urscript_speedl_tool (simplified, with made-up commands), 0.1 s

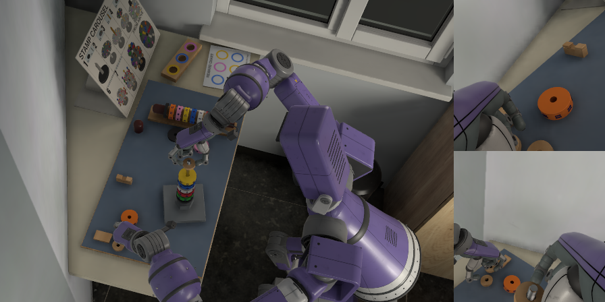R 43 1282 748, 1 94 -34, -100 0 -4, 18, tips 17 23 107, 18 69 109, 6 45 63, -11 43 56. L -105 1506 612, 7 99 12, 84 0 -54, 27, tips 16 -18 106, 16 -76 107, 6 -43 75, -10 -40 66. Base. Camera 1539, 10 84 53, 99 -12 0

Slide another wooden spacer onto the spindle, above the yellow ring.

right: speedl(in_tool([-0.028, 0.000, 0.078, 0.00, 0.00, 0.00]), a=5)
right: rq_move(246)
right: set_thumb([0.000, 0.000, 0.000])
right: set_index([0.000, 0.000, 0.000])
right: set_middle([0.000, 0.000, 0.000])
right: set_ring([0.000, 0.000, 0.000])
left: speedl(in_tool([0.000, 0.000, 0.000, 0.00, 0.00, 0.00]), a=5)
left: rq_move(184)
left: set_thumb([0.000, 0.000, 0.000])
left: set_index([0.000, 0.000, 0.000])
left: set_middle([0.000, 0.000, 0.000])
left: set_ring([0.000, 0.000, 0.000])
set_base([0.000, 0.000, 0.00])
